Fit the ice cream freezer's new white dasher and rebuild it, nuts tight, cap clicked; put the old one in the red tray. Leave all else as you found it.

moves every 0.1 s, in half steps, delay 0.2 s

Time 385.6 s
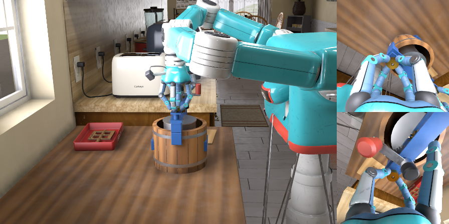C516 R511575575500600500407500537019t500485622i587500616m500517622r412500616e537512643 L504577535500600500406500533020t500517622i517500622m500484622r484500622e525528466

R503496500500542500500 L500494500498542501500m500522487
R503496500500514500500i498500501 L500494500501514502500
hold
Ri496500502
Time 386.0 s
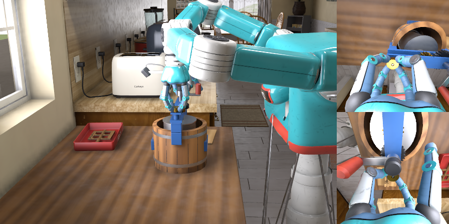C516 R510575575500600500440500580019t500485622i584500618m500517622r415500617e538509642 L504577535500600499437501578019t500516621i517500622m500484622r484500622e524529466

L503498500500500500500
hold
Ri497500501
hold
Rt500512494i498500501m500481490 Lt500489494i482500490m500519489r518500490
R503496500501502502500t500505498i501500500m500492497 L503496500t500495498i492500496m500508496r508500496
Rt500499500i502500499m500501500 L503494500t500501500i501500500m500499500r499500500
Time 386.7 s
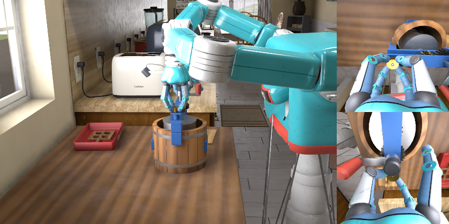C516 R510575575501600500440500580019t500485622i578500621m500517622r415500617e538509642 L504577535500600500437500578019t500516621i517500622m500484622r484500622e524529466

R503496500500476500500t500498500m500502500 L503494500500476500500t500502500i502500500m500498500r498500500
R503496500499444498500t500497500m500503500 L503494500500444500500t500503500i502500500m500497500r497500500
R503496500498418501500 L503496500500418500500i502500500
R503498500498400501500 L500498500500400500500
